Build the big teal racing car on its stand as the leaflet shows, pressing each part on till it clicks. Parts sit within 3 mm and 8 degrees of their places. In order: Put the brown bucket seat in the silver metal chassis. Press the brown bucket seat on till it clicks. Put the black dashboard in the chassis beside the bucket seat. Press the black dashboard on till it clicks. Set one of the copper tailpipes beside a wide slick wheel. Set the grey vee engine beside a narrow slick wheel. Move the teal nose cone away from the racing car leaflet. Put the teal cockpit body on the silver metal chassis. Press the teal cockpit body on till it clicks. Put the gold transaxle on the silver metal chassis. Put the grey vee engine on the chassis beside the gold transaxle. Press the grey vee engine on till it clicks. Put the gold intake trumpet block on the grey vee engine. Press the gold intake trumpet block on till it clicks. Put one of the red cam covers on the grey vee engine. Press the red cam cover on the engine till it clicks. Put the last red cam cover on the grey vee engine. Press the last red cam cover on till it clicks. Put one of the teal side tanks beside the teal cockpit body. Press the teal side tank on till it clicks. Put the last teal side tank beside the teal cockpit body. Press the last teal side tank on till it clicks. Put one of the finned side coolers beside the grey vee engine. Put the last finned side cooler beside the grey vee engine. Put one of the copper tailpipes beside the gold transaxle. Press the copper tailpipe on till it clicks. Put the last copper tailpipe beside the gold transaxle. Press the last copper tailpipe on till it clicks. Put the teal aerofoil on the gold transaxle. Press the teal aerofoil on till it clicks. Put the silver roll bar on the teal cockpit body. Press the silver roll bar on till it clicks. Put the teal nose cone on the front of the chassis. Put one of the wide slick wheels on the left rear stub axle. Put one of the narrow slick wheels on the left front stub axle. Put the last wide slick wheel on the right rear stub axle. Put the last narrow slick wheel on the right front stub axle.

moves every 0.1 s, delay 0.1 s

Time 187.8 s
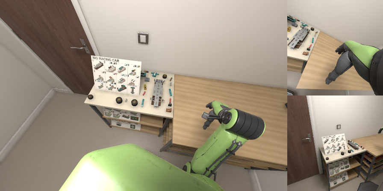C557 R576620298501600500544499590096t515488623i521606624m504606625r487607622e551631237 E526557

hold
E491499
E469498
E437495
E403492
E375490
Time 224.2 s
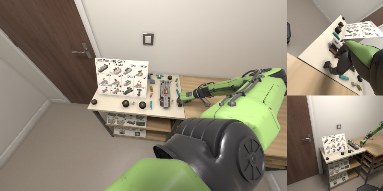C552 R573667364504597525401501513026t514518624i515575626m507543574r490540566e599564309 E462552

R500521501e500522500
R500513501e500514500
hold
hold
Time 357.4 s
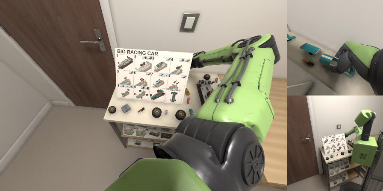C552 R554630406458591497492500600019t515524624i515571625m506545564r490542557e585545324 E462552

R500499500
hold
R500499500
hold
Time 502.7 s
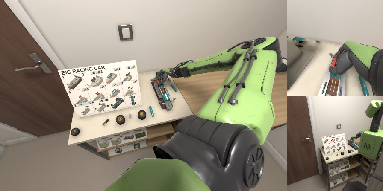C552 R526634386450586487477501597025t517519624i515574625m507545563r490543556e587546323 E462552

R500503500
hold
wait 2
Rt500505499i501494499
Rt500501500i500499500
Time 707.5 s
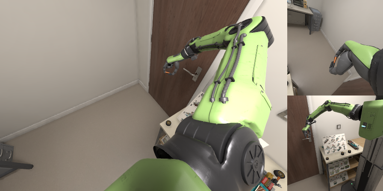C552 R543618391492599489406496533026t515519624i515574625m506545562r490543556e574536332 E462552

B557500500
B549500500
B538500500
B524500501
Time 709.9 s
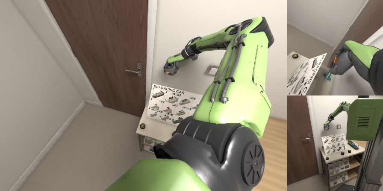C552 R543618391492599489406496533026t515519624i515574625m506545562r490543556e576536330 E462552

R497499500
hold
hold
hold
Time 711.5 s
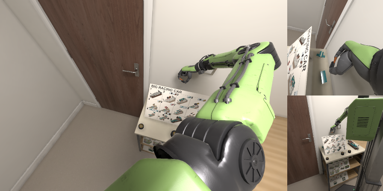C552 R577641394493600496437499578026t515519624i515574625m506545562r490543556e590552320 E462552

R547525489501519496500
R547525487501519496500
R546523485501519496500
R546522482500519496500
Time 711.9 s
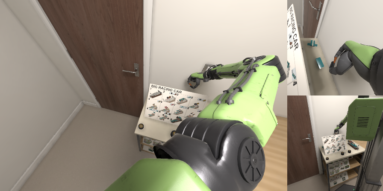C552 R597651389497600498461500592026t515519624i515574625m506545562r490543556e596558313 E462552

R546521479500518495500
R546520477500518495500
R545519475501517495500
R544518473501517495500
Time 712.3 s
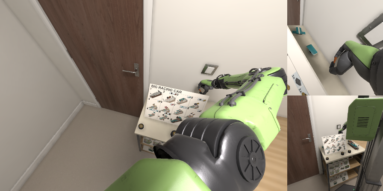C552 R616660380503600498487502599026t515519624i515574625m506545562r490543556e600564306 E462552

R543517471500517495500
R542515469500516494500
R540514468500515494500
R535512471500513495500
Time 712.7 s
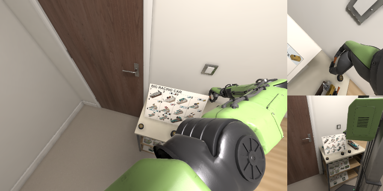C552 R635667368509600498511501599026t515519624i515574625m506545562r490543556e604568299 E462552

R529509475500511496500
R521506481500509497500
R514504486500506497500
R507502493
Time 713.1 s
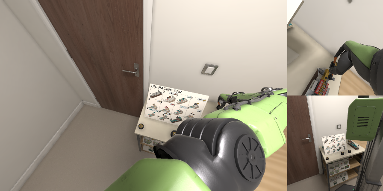C552 R646670359514599496525500597026t515519624i515574625m506545562r490543556e605571295 E462552

R502500497500501499500
hold
hold
R499500500
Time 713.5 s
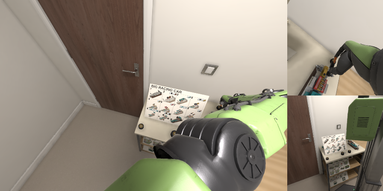C552 R647671357515599496527500596026t515519624i515574625m506545562r490543556e605571294 E462552

R499504500e500505500
R500512500e500513500
R500521500e500522499
R500527501e500528497
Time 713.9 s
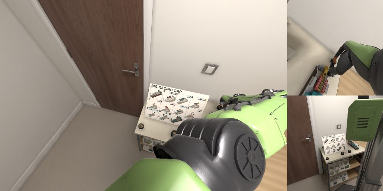C552 R647671357515599496527500596026t515519624i515574625m506545562r490543556e606573294 E462552

R500528501e500528497
R500526501e500527497
R501523500e500523500
R501516500e500516504
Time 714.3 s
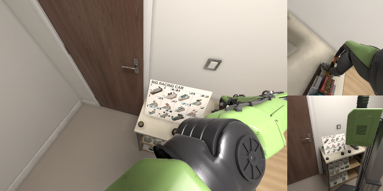C552 R647672357515599497527499596026t515519624i515574625m506545562r490543556e605574293 E462552

R500508501e500507504
hold
hold
hold
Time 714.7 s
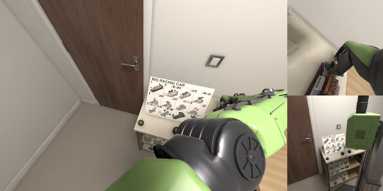C552 R647671358515599496527500596026t515519624i515574625m506545562r490543556e605571294 E462552

hold
R500500499
R500500499
hold
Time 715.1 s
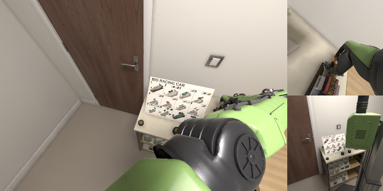C552 R647671357515599496527500596026t515519624i515574625m506545562r490543556e605571294 E462552

hold
R500501499
R500504499e500504500
R500506499e500505501
Re500503501
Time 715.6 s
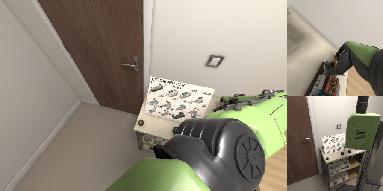C552 R647671357515599496527500596026t515519624i515574625m506545562r490543556e605571294 E462552

hold
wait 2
Rt500510498i501489498
Rt500499500i500499500
Rt500498500i500501500
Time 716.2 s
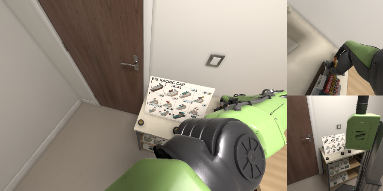C552 R647671357515599496527500596028t515517624i515575625m506545562r490543556e605571294 E462552

Rt500497500i500503500
Rt500497500i500503500
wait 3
Rt500498500
Rt500497500
hold
hold
Rt500497500
Rt500496500
R500500499
hold
hold
R500498499
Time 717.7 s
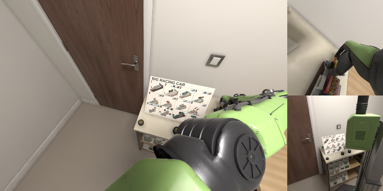C552 R647671357515599496527500596032t516515624i515578625m506545562r490543556e605571294 E462552

R500493499e500493500
R500488499t499496500e500488501
R499487499t499496500e500487501
Rt499500500m500499503r500499503e500493501
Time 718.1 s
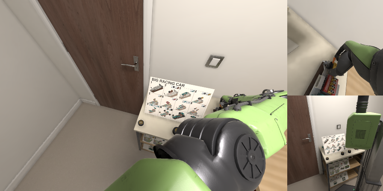C552 R647671357515599496527500596035t516512624i515578625m506545562r490543556e605571294 E462552

Rt500503500m500498507r500499505
Rm500498508r500499505
Rm500499507r500499505
R500499500m500501505r500499505
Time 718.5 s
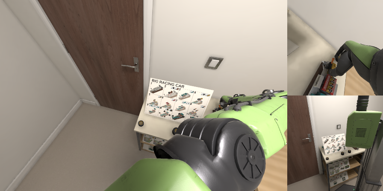C552 R647671357515599496527500596032t515514624i515578625m506543569r490542561e605571294 E462552

R500499499499500500500t499504500i500496500m500501504r500498505
R499499497498500501500t499512500i500488500r500499503
R498500495498501501500i500488500
R498500495t500511500i500488500
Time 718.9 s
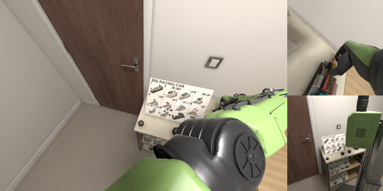C552 R647670356514599494527502596022t515521624i515571626m506543574r490540566e606570295 E462552

R499500497499500500500t500510500i501488500
Rt500510500i500495500
Rt500506500i500494500
Rt501503499i501494498m500500499r500500499
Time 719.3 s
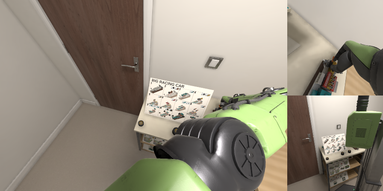C552 R647671355514599493527503596004t515533624i516560626m506544574r490540566e606569295 E462552

Rt500502500i500497500m499500500r499500500
Rt501505498i501495498m500500499r500500499
Rt501512496i502490496m500500497r500500497
Rt500501500i500499500m500500501r501500500
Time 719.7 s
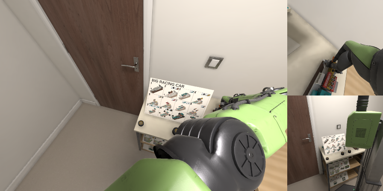C552 R647671355514599493527503596000t515537623i516554624m506544574r490540565e606569295 E462552

Rt500504499i500496499m500500499r500500499
Rt500498501i500501501m500500497r500500497
Rt499498501i499504501m500500501r500500501
Rm500500502
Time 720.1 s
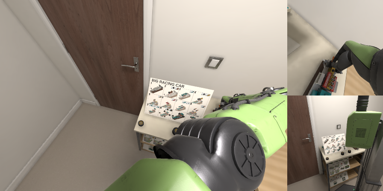C552 R647671355514599493527503596000t515538623i517553625m506544571r490540563e606569295 E462552

Ri499504501m500500502
Rm500500501
R500501500r500500501
R500502500
R500503500
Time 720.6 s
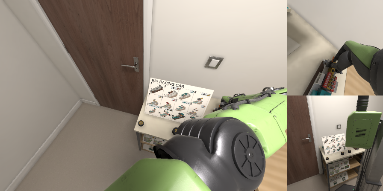C552 R647671355514599493527503596000t515537624i516557625m506543574r490540566e606570295 E462552

R499503500
R499504500
R499506499
R500507499e500506499
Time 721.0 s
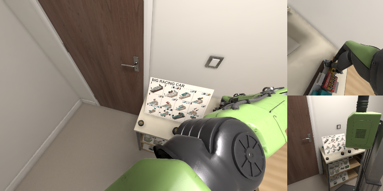C552 R647670356515599493528502596000t515537624i516555625m506543574r490540566e606569295 E462552

R500509498i500503501e500506499
R499511498e500506499
R501502501500500500500i499505501e500500500
Rt501500500i499506502
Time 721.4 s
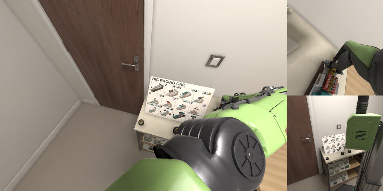C551 R648669357515599494528502596000t514536624i516554624m506543574r490540566e607568297 E462552

Rt501500500i499506502
Ri499507502
Ri498509502
Ri499509502
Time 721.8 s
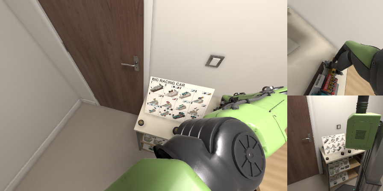C552 R648669357515599494527502596000t515536624i516554624m506543574r490540566e606569296 E462552

Ri499509503
R501499499e500497500
R501491499i498510503e500489500
R501482500i498509502e500480501
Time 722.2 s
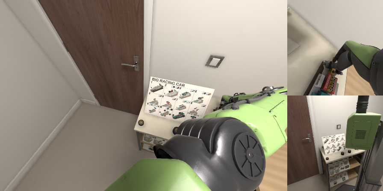C552 R647670356515599494528502596001t515536624i516561627m506543574r490540566e606569295 E462552

R500474499i499500500e500473503
R498471499i501495499e499471504
R498472498i501494498e500473503
R499478498e500478498
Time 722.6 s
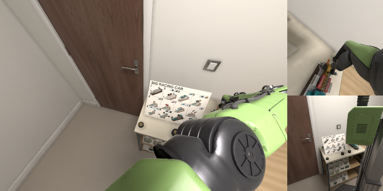C552 R647669357515599493528503596000t515536624i516559626m506543574r490540566e605568296 E462552

R500486499e501487496
hold
hold
hold
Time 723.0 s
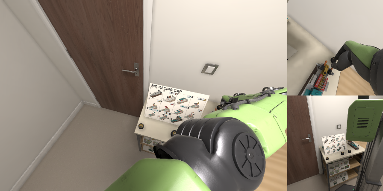C552 R647670356515599494528502596000t515536624i516557625m506543574r490540566e605569295 E462552

hold
hold
R497499505500496500500t500491500i499509500
R493498510500491499500t500483500i499517500
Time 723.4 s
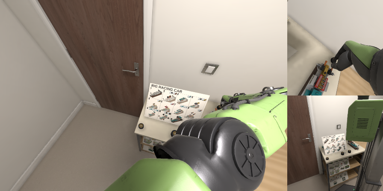C552 R647670357515599494526502597001t515535624i516558625m506543574r490540566e605569295 E462552

R489498516500487497500t500476500i499524500
R486497520501484496500t500480500i500520500
R484496523502482496500i500512500
R483496523503482496500
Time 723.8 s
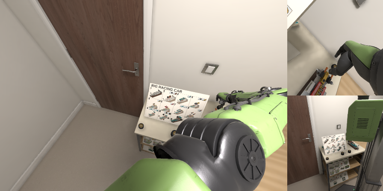C552 R642669365521598499504500600038t515511624i515583625m506543574r490540566e604572296 E462552

R482496522503482496500
R480495522503482497500
R477493522503482498500
R475492522504482498500
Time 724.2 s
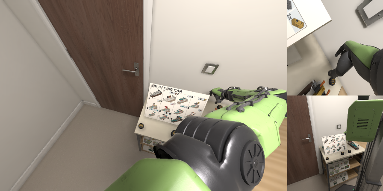C552 R633666375524597509478496597040t515509624i515584625m506543574r490540566e602573299 E462552

R473491521505482498500
R471490520505482499500
R469489519505482500500
R468488518505481500500
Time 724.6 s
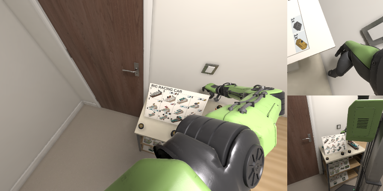C552 R621663384522595522453490588040t515509624i515584625m506543574r490540566e601574301 E462552

R468487518505482500500
R468486517506482500500
R468485516506482500500
R469484514506482500500
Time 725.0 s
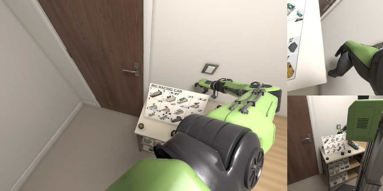C552 R608657391515593535432484572040t515509624i515584625m506543574r490540566e600573304 E462552

R469483513507483501500
R468481512508483501500
R468481511508483500500
R469480510508483500500
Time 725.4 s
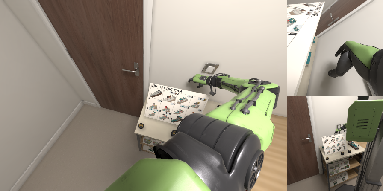C552 R594649397504588547417477551040t515509624i515584625m506543574r490540566e598572306 E462552

R470479509509484500500
R470479508509484501500
R471478506510484500500
R471478505510484500500
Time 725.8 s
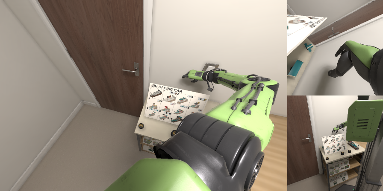C552 R582640401492581558408472526040t515509624i515584625m506543574r490540566e597570308 E462552

R472477504510484501500
R473477504510485501500
R478479503509487500500
R482482502508489500500
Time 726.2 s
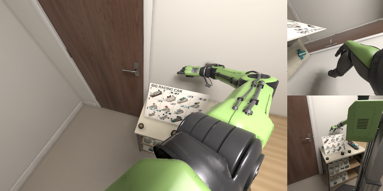C552 R570630403479572566405470502040t515509624i515584625m506543574r490540566e596568311 E462552

R486487500506492501500
R490491499505495501500
R495495499503497500500
hold
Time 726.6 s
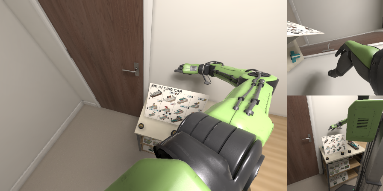C552 R566627403473567569405470492040t515509624i515584625m506543574r490540566e596568311 E462552

R499500500
hold
B500500501
B500500506
B500500518
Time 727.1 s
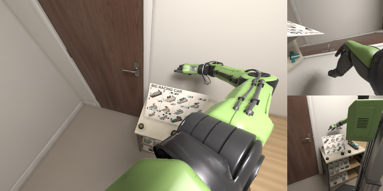C552 R566627403473567569405470492040t515509624i515584625m506543574r490540566e595568311 E462552

B500500532
R498500501 B500500544
R497500501 B500500555
B500500564
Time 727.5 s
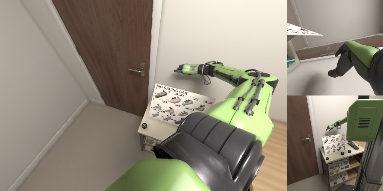C552 R565627403472567569405470492040t515509624i515584625m506543574r490540566e594568313 E462552

R498500500 B500500571
B500500576
B500500580
B500500581
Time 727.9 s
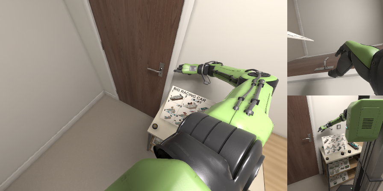C552 R565627403472567569405470492040t515509624i515584625m506543574r490540566e593568314 E462552

B500500579
B500500575
B500500568
B500500560
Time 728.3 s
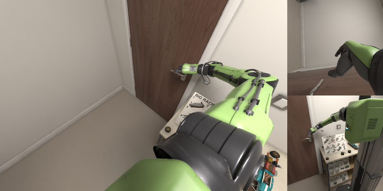C552 R565627403473568568405470492040t515509624i515584625m506543574r490540566e594568313 E462552

B500500550
R501499500 B500500539
B500500526
R502500499 B500500513
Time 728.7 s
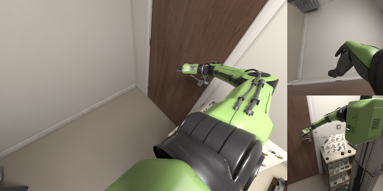C552 R565627403473568568405470492040t515509624i515584625m506543574r490540566e595568312 E462552

R503500499 B495500503
B485500499
B471500499
B458500499
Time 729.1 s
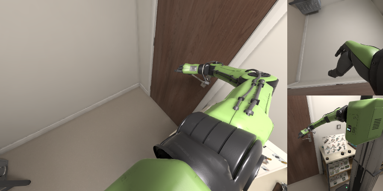C552 R566627403473568568405470492040t515509624i515584625m506543574r490540566e598568308 E462552

B447500499
B440500499
B436500499
B435500499
